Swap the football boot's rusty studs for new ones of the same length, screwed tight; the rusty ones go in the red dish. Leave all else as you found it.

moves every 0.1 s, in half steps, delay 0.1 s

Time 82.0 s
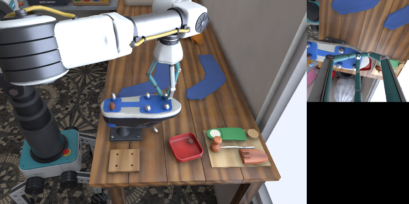C544 R511635398500600500594500467014t500486699i513506699m489507699e451550333

R497496503500638500500t500516494i479490491m521487490e499490504
R498496501498638499500t500517494i477489490m523485489
R498496501500638500500t500516494
R498494501500640500500t500517494i476488490
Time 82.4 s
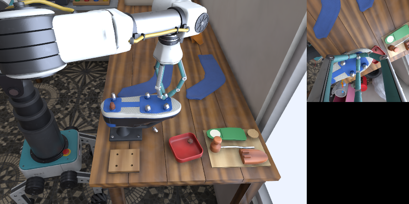C544 R511635398500600500542500409011t500488698i511506698m490506699e450548334

R498494501500640500500t500511496i484493494m516489493e496486505
R498494501498640499500
R498496501498640499500
R498496501500640500500e496482507
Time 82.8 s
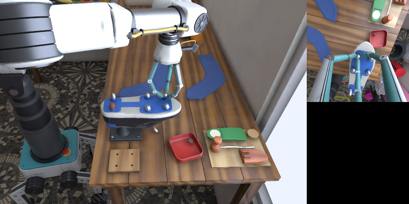C544 R511635398500600500453500412012t500487698i511506698m490506699e449543336

R498494501500640500500
R498494501500638500500e496486505
R498496501498638499500
R498496501500638500500t500513495i482491492m519488491
